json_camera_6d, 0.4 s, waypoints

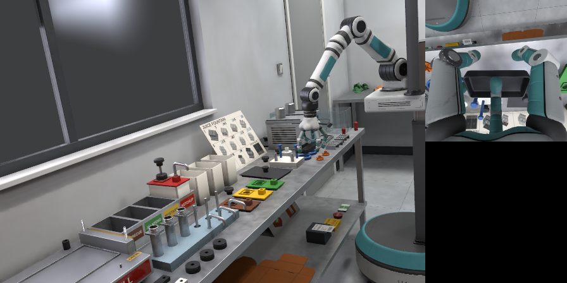R 475 24 1926, 8 96 26, -100 7 7, 83, tips 0 -57 147, 54 -18 146, 44 58 148, 11 -15 113, -66 -23 148. Base. Camera 616, -14 -97 -21
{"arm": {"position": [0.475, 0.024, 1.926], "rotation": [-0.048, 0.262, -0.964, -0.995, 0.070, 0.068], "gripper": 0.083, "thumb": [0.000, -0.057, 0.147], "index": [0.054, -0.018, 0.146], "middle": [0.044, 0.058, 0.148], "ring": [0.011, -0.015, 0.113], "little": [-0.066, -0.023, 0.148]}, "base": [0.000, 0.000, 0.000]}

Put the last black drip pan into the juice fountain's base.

{"arm": {"position": [0.475, 0.024, 1.926], "rotation": [-0.048, 0.262, -0.964, -0.995, 0.069, 0.068], "gripper": 0.067, "thumb": [0.000, -0.057, 0.147], "index": [0.054, -0.017, 0.147], "middle": [0.036, 0.050, 0.148], "ring": [0.011, -0.015, 0.113], "little": [-0.056, -0.017, 0.149]}, "base": [0.000, -0.026, 0.000]}
